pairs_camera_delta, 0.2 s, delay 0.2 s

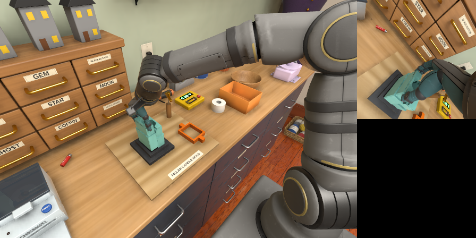R -116 11 566, 11 78 62, -69 -39 61, 63, tips 14 2 105, 18 77 106, 3 77 106. Base. Camera 513, 0 -76 -65

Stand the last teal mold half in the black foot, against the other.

position x=-1 y=+2 z=+7 rotation rx=+0.0 ry=-0.1 rz=+0.1 grip=-15 thumb thumb_x=+0 thumb_y=+36 thumb_z=-5 index index_x=-1 index_y=-25 index_z=-2 middle middle_x=+1 middle_y=-13 middle_z=-2 | base forward=+0 left=+0 turn_left=+0.0
